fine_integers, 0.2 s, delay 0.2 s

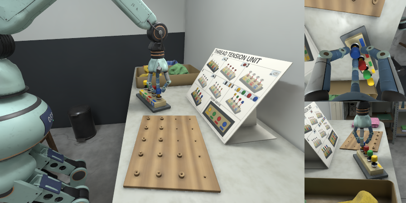R 548 -77 864, 0 0 -100, -59 81 1, 32, tips 0 -24 146, 21 12 147, -21 12 147. Camera 237 -686 1118, 37 83 -43, 90 -43 -5
54827,-7716,86356,9683,-29878,-82,3163,0,-2377,14622,2054,1184,14657,-2069,1211,14700

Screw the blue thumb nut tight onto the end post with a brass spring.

54836,-7703,86358,17107,-26316,-86,3159,0,-2386,14621,1984,1157,14655,-2050,1203,14706
